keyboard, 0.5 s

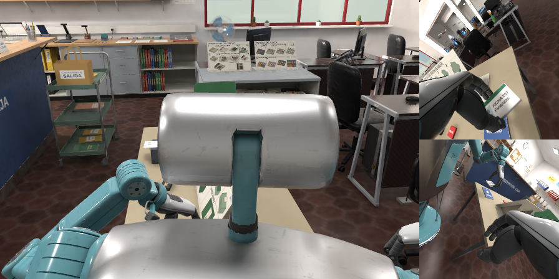R 399 514 528, 0 100 0, -82 0 58, 31, tips 15 24 124, 21 70 125, 4 70 125. L -72 563 699, 0 100 0, -82 0 -57, 53, tips 15 -6 124, 21 -75 125, 5 -74 125. Base. Camera 715, 0 39 92, 100 0 0

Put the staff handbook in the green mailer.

R> x1 L> x15 B -2 141 -9.1
